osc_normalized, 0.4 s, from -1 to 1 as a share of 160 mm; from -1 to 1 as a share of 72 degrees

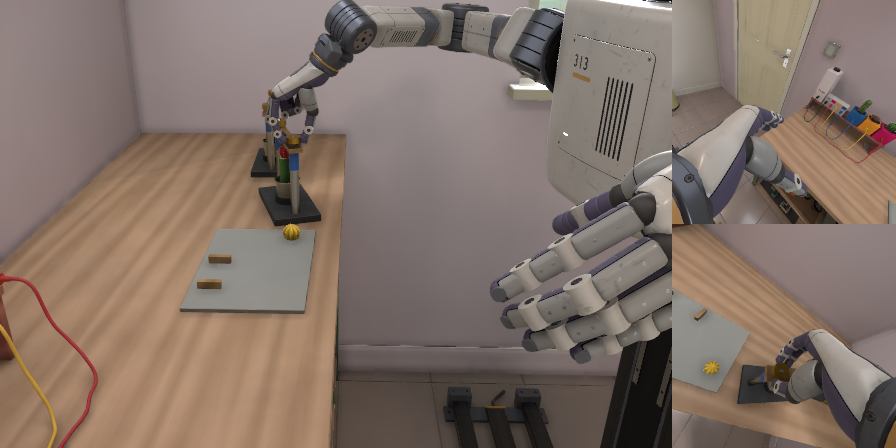R 446 -439 171, 0 0 -100, 93 -37 0, 23, tips 15 28 124, 24 66 125, 6 66 125, -10 41 58, -22 41 53. L 431 368 325, 53 -58 -62, -73 -68 1, 96, tips 15 12 123, 21 -106 124, 4 -106 125, -13 -107 122, -28 -104 102. Base. Camera 650 683 513, -22 -88 -42, -97 25 0

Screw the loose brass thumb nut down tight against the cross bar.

[-0.002, -0.003, 0.000, -0.003, 0.001, -0.593, 0.83, 0.000, 0.000, 0.000, 0.000, 0.000, 0.000, 0.000, 0.000, 0.000, 0.000, 0.000, 0.000, 0.000, 0.000, 0.000, 0.000, 0.000, 0.000, 0.000, 0.000, 0.000, -1.00, 0.000, 0.000, 0.000, 0.000, 0.000, 0.000, 0.000, 0.000, 0.000, 0.000, 0.000, 0.000, 0.000, 0.000, 0.000, 0.000, 0.000, 0.000]
